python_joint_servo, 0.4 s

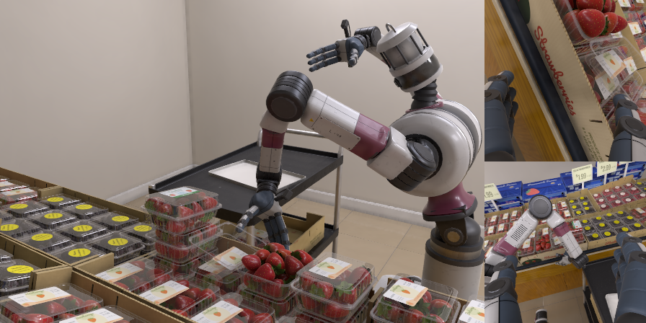R joints 148 50 100 116 -41 -38 86, 452 10 1310, 15 95 -28, 98 -17 -6, 126, tips 0 -75 145, 23 74 147, 0 74 147, -23 74 147. L joints 148 25 17 115 -76 -91 -51, 451 432 875, -36 78 -51, 48 62 62, 126, tips 0 76 145, 23 -74 147, 0 -74 147, -23 -74 147. Torso joints 108. Camera -102 1340 1436, 53 -79 -30, -83 -56 -1
right.servo_j([2.579, 0.870, 1.745, 2.017, -0.714, -0.667, 1.508])
right.gripper.move(0.126)
right.move_thumb(0.000, -0.075, 0.145)
right.move_index(0.023, 0.074, 0.147)
right.move_middle(0.000, 0.074, 0.147)
right.move_ring(-0.023, 0.074, 0.147)
left.servo_j([2.580, 0.430, 0.304, 2.004, -1.322, -1.583, -0.882])
left.gripper.move(0.126)
left.move_thumb(0.000, 0.076, 0.145)
left.move_index(0.023, -0.074, 0.147)
left.move_middle(0.000, -0.074, 0.147)
left.move_ring(-0.023, -0.074, 0.147)
torso.move(0.108)

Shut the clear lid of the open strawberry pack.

right.servo_j([2.576, 0.871, 1.744, 2.018, -0.714, -0.666, 1.506])
left.servo_j([2.672, 0.425, 0.299, 1.938, -1.144, -1.675, -0.758])
